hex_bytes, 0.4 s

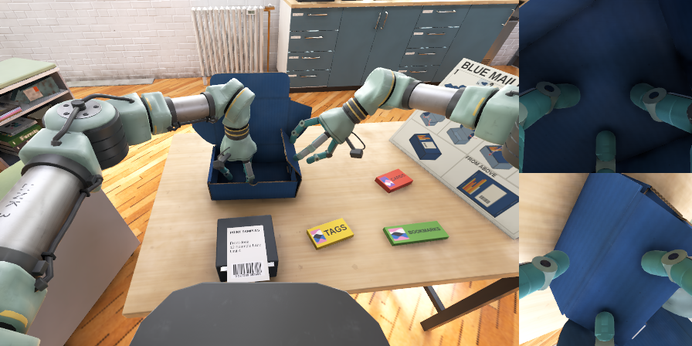R 113 401 491, -69 73 -3, -73 -69 -3, 67, tips 0 -42 147, 36 21 147, -36 20 147. L -56 485 483, 0 100 0, -100 0 -4, 47, tips 0 32 147, 27 -17 146, -27 -15 146. Base. Head 0 44. Camera 1283, 0 70 71, 100 0 0

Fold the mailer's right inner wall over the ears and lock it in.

7FD8869348A780080F8188007EA7FF8168087FF7FD80A7F28008008008008008009F880080C80280D80D800800800800800800800800800
